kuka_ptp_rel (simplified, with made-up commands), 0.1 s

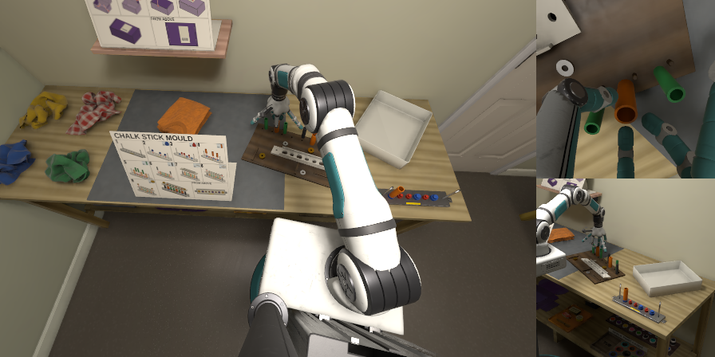R joints -25 68 56 0 55 20, 693 302 85, 0 0 -100, 100 9 0, 37, tips 0 -26 146, 113 -36 129, 15 22 147, -15 21 147, -113 -37 129. Torso joints 770. Base. Head 12 64. Camera 4 202 894, 43 9 -90, 21 -98 0

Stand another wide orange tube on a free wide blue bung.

PTP_REL {A1 -0.03, A2 0.48, A3 -0.36, A4 0.00, A5 -0.12, A6 0.03}
GRIP(33.7)
SET_thumb({thumb_x 0.0, thumb_y 2.0, thumb_z 0.7})
SET_middle({middle_x -1.5, middle_y -2.0, middle_z 0.0})
SET_ring({ring_x 1.8, ring_y -2.5, ring_z 0.0})
